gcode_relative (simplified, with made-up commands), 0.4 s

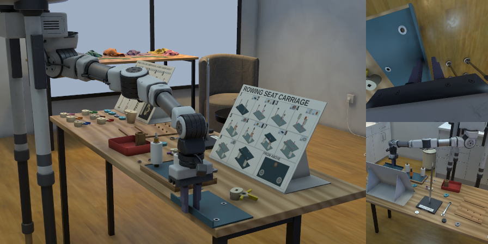R 360 -687 20, 0 1 -100, -100 2 0, 24. Base. Camera -299 -1731 539, 51 83 -23, 85 -52 0

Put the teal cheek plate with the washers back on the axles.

G91 G1 X0.0 Y-0.1 Z-1.3 A0.0 B0.0 C0.0 S0.0
